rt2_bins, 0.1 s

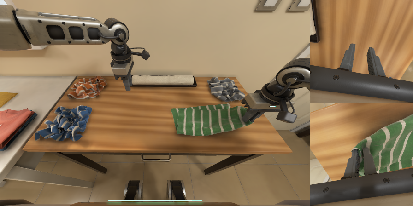R 350 -371 883, -1 -6 -100, 5 100 -6, 10. L 491 116 932, -1 0 -100, -100 7 1, 26. Base. Head 0 50. Camera 117 0 1253, 65 0 -76, 0 -100 0

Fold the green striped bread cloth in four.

0 127 116 131 127 128 123 243 128 128 128 128 128 128 194 128 128 128 128 128
